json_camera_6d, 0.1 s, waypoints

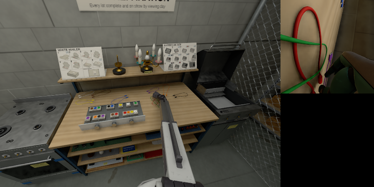R 213 32 1266, 40 -1 92, -86 -34 37, 7, tips 15 29 122, 15 66 123, 6 37 87, -9 31 78, -18 32 70. Base. Camera 825, 0 -79 -61
{"arm": {"position": [0.213, 0.032, 1.266], "rotation": [-0.310, 0.940, 0.141, -0.863, -0.340, 0.373], "gripper": 0.007, "thumb": [0.015, 0.029, 0.122], "index": [0.015, 0.066, 0.123], "middle": [0.006, 0.037, 0.087], "ring": [-0.009, 0.031, 0.078], "little": [-0.018, 0.032, 0.070]}, "base": [0.000, 0.000, 0.000]}

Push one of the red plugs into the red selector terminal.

{"arm": {"position": [0.212, 0.037, 1.269], "rotation": [-0.303, 0.943, 0.136, -0.870, -0.332, 0.365], "gripper": 0.007, "thumb": [0.015, 0.029, 0.122], "index": [0.015, 0.066, 0.123], "middle": [0.006, 0.037, 0.087], "ring": [-0.009, 0.031, 0.078], "little": [-0.018, 0.032, 0.071]}, "base": [0.000, 0.001, 0.000]}
